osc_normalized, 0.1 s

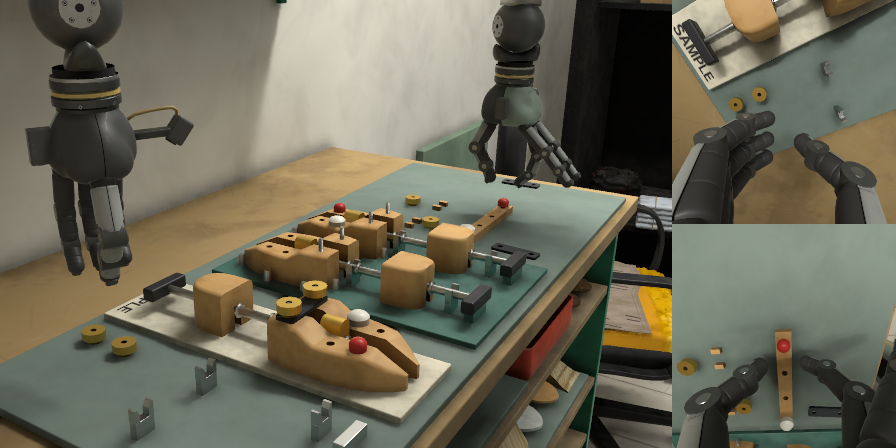R 453 -343 978, 0 1 -100, -100 -5 0, 30, tips 0 -25 145, 23 103 129, 0 23 146, -23 103 129. L 596 349 1040, 0 0 -100, -88 47 0, 20, tips 0 19 145, 23 -18 147, 0 -18 147, -23 -18 147. Base. Camera 52 790 1320, 51 -79 -34, -84 -54 1

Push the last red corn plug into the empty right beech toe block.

[0.002, -0.001, -0.006, 0.000, 0.000, 0.000, 0.52, 0.000, 0.000, 0.000, 0.000, 0.000, 0.000, 0.000, 0.000, 0.000, 0.000, 0.000, 0.000, 0.003, 0.003, -0.003, 0.000, 0.000, 0.000, 0.69, 0.000, 0.000, 0.000, 0.000, 0.000, 0.000, 0.000, 0.000, 0.000, 0.000, 0.000, 0.000, 0.000, 0.000, 0.000]
